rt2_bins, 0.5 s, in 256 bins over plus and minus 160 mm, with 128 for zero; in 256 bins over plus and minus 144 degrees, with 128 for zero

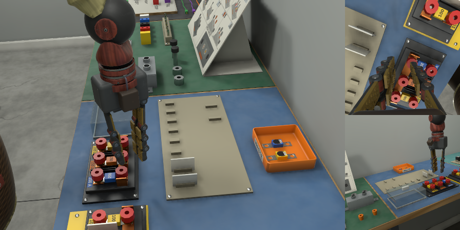R 503 48 89, 1 0 -100, -79 -62 0, 30. Camera 696 -511 583, -15 81 -57, 99 15 -4

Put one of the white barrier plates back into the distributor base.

0 183 150 127 128 128 167 228
